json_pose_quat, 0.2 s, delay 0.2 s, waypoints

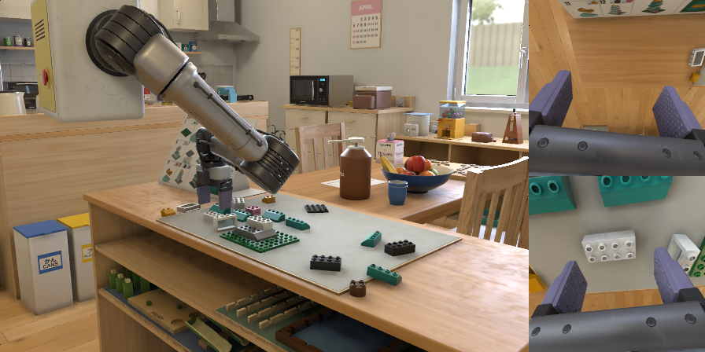R 323 32 66, 0 0 -100, 28 -96 0, 78. L 372 526 334, 0 0 -100, 0 -100 0, 94. Base. Camera -235 -1213 413, 49 85 -20, 87 -50 -1
{"right": {"position": [0.323, 0.032, 0.066], "rotation": [0.002, 0.990, 0.141, 0.000], "gripper": 0.078}, "left": {"position": [0.372, 0.526, 0.334], "rotation": [0.001, -1.000, 0.000, 0.000], "gripper": 0.094}, "base": [0.000, 0.000, 0.000]}

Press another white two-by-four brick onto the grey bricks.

{"right": {"position": [0.321, 0.040, 0.050], "rotation": [0.001, 0.994, 0.107, 0.001]}, "left": {"position": [0.372, 0.525, 0.334], "rotation": [0.000, -1.000, 0.000, 0.000]}}
